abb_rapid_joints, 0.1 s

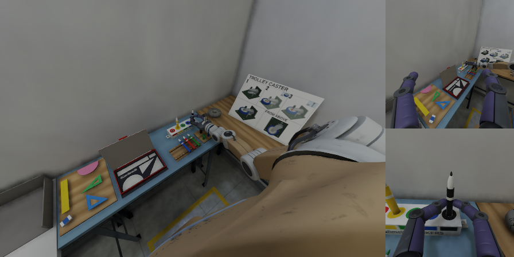R joints 16 17 11 55 -17 10 98, 593 -437 939, 99 0 -16, 0 -100 0, 8, tips 0 -12 145, 0 12 146. L joints -24 43 52 130 -59 30 157, 329 310 1227, 62 -78 -7, -78 -62 8, 126, tips 0 75 146, 0 -74 147. Torso joints 628. Base. Head -37 46. Camera 79 -48 1499, 56 -42 -72, -60 -80 0
T_ROB_R: MoveAbsJ [15.7,17.0,10.8,54.6,-17.4,10.4,97.9], vmax, fine, tool0;
T_ROB_R: g_MoveTo 8.1;
T_ROB_R: Set_thumb [0.0,-12.4,145.4];
T_ROB_R: Set_index [0.0,12.3,146.0];
T_ROB_L: MoveAbsJ [-23.9,42.6,52.3,130.2,-59.4,30.3,157.3], vmax, fine, tool0;
T_ROB_L: g_MoveTo 126.1;
T_ROB_L: Set_thumb [0.0,74.6,146.0];
T_ROB_L: Set_index [0.0,-74.1,146.5];
Set_torso [628.5];
Set_base [0.0,0.0,0.0];
Set_head [-36.7,45.9];

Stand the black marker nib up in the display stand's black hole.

T_ROB_R: MoveAbsJ [15.8,17.0,10.8,54.2,-17.4,10.6,97.8], vmax, fine, tool0;
T_ROB_R: g_MoveTo 0.0;
T_ROB_R: Set_thumb [0.0,-13.4,145.4];
T_ROB_R: Set_index [0.0,13.3,146.0];
Set_base [0.2,0.0,0.0];
Set_head [-36.7,45.8];
